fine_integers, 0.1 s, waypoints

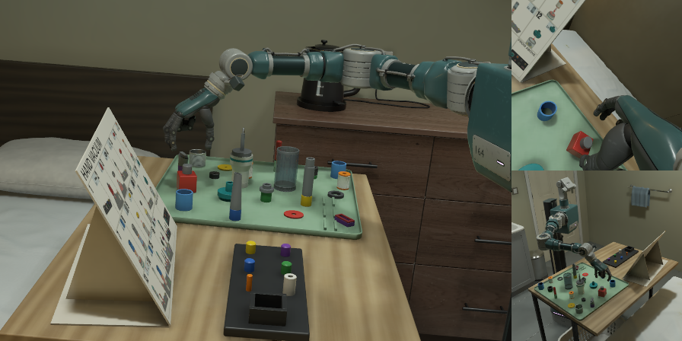R 613 -471 131, 0 0 -100, 100 3 0, 70, tips 15 4 124, 24 89 125, 6 90 125, -10 41 66, -21 39 60. Base. Camera 880 1192 615, -24 -92 -31, -97 23 7
61350,-47130,13094,-21863,-22473,-1,7022,1516,417,12434,2379,8903,12538,602,8976,12533,-966,4057,6617,-2142,3902,5997,0,0,0

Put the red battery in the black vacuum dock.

61722,-49316,10662,-22074,-22398,49,7073,1484,348,12431,2377,8904,12511,608,8984,12531,-970,4046,6645,-2125,3901,6010,-53,2,-10
